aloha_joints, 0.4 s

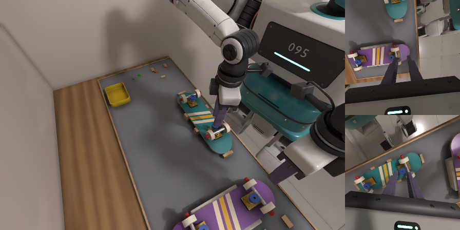R joints 118 24 -105 124 -70 74 134, 312 -58 125, 1 0 -100, 65 76 0, 29. L joints 101 47 -79 124 107 -102 -19, 345 173 183, 0 0 -100, -99 14 0, 30. Torso joints 305. Base. Camera 621 144 588, -33 -51 -79, -82 57 -2
[1.758, 0.828, -1.371, 2.162, 1.869, -1.775, -0.331, 0.23, 2.058, 0.413, -1.839, 2.158, -1.228, 1.286, 2.341, 0.23, 0.305, 0.000, 0.000, 0.000]

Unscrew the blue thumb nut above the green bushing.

[1.758, 0.829, -1.372, 2.163, 1.867, -1.774, -0.331, 0.23, 2.018, 0.388, -1.908, 2.178, -1.311, 1.218, 2.379, 0.23, 0.306, 0.000, 0.000, 0.000]
